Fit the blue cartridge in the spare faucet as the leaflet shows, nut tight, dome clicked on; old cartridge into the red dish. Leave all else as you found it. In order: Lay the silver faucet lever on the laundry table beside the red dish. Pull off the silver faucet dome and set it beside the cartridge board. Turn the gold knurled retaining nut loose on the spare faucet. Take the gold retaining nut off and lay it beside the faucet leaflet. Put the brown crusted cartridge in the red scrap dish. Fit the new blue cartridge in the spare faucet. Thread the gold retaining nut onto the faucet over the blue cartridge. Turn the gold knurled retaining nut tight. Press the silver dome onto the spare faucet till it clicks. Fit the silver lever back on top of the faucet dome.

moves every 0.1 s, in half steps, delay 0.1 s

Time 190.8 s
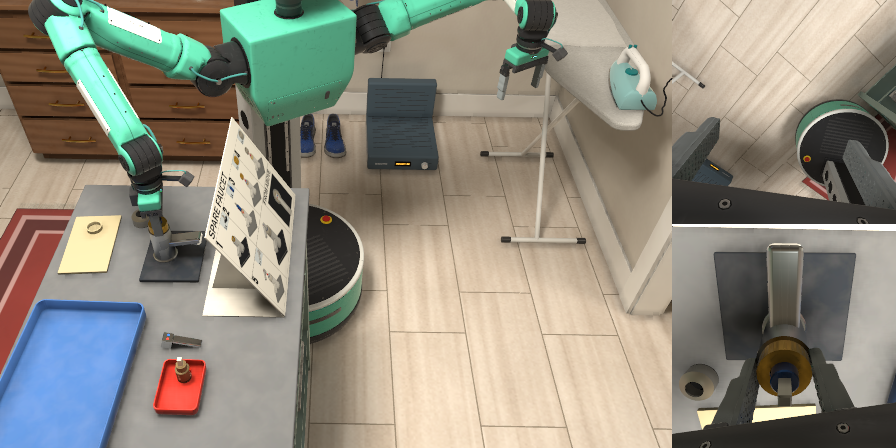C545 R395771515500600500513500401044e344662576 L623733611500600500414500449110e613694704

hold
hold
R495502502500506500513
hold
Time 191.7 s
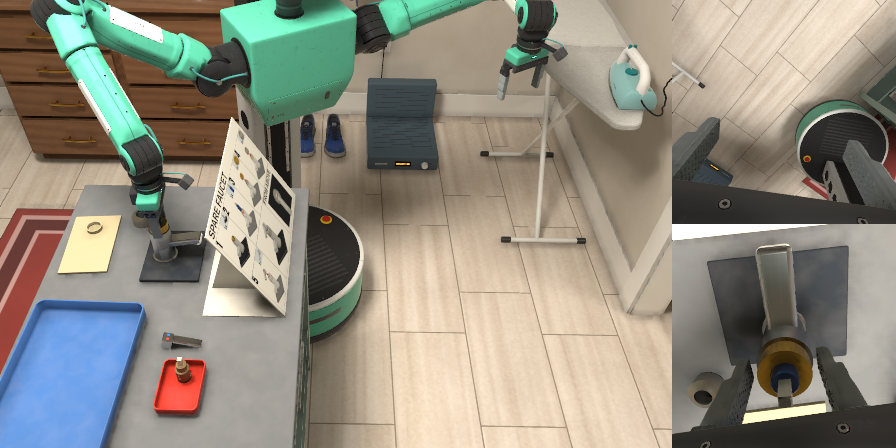C545 R395771515500600500508500400056e344661577 L623733611500600500414500449110e613694704

R495476502
R495468502498494499512
R496466504498472499500
R498468513500448500500
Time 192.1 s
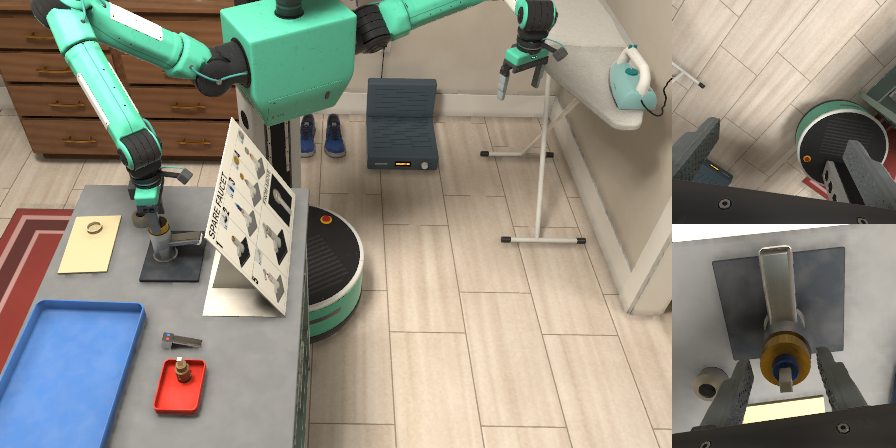C545 R395765516500600499511499401068e343660581 L623733611500600500414500449110e613694704

R500472527502432501500
R500480540500420500500
R498492555500410500500
R495502564500402500500
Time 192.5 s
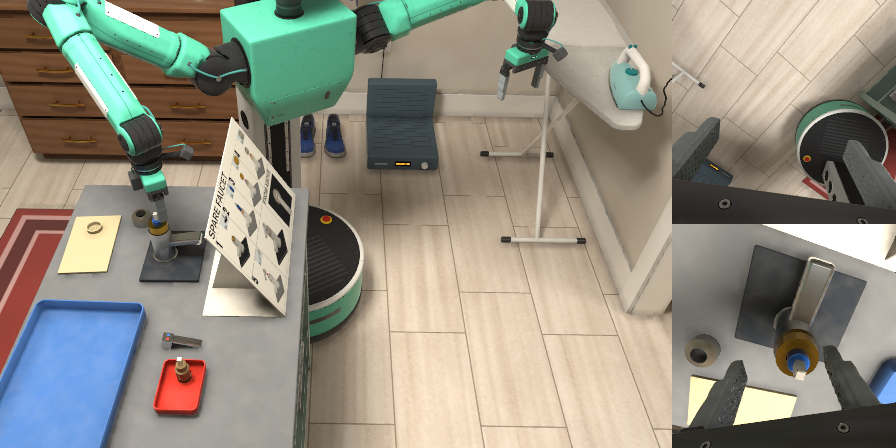C545 R396760522501600499560499420068e336664588 L623733611500600500414500449110e613694704

R487512567500396500500
R478522567502394501500
R467532562502396501500
R459538556502396501500
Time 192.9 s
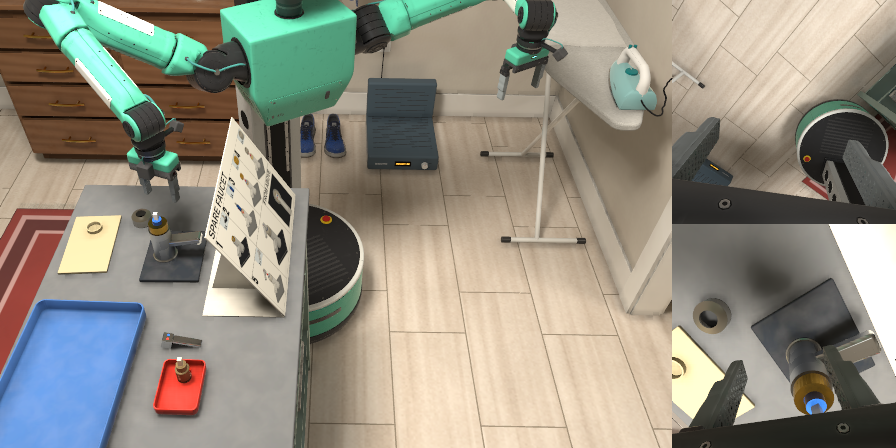C545 R394762536500600500598500483068e329670599 L623733611500600500414500449110e613694704

R452542548500394500500
R445544540500394500500
R442548532500394500500
R441552524502396501500
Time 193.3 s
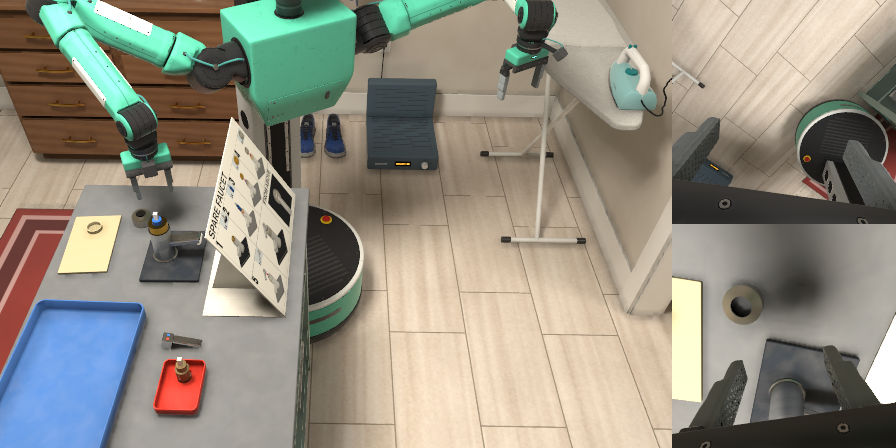C545 R384771545500600499583500556068e325674610 L623733611500600500414500449110e613694703

R444554515502396501500
R449556508500398500500
R464552505500412500500
R479542503500432500500
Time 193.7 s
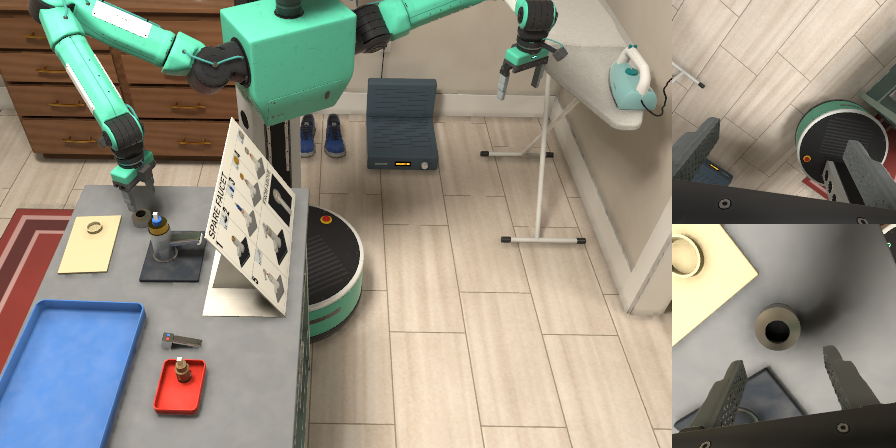C545 R373782548500600500524500597068e324677612 L623733611500600500414500449110e613694703

R490526502500460500500
hold
hold
hold
